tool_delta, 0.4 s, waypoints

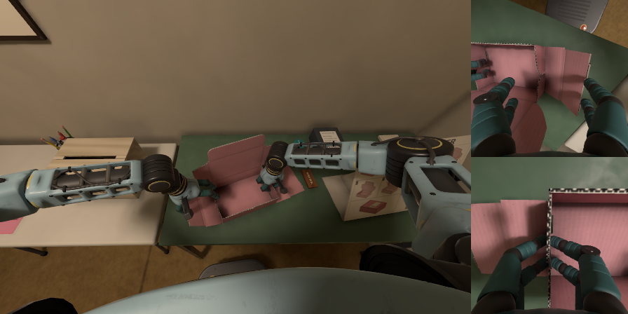R 138 675 324, 0 100 0, -93 0 -37, 0, tips 18 -8 131, 19 6 127, -19 7 126, -19 -7 126. L -123 563 220, 24 97 10, -90 26 -36, 103, tips 18 59 132, 19 -60 132, -19 -60 132, -19 60 132. Base. Head -8 55. Camera 702, 0 82 57, 100 0 0

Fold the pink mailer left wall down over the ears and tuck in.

R500500502500500500501t500510496i500489494m500487494r500512494 L500538500510501500468t500483496i500517497m500518497r500482497 B500500500 E500500
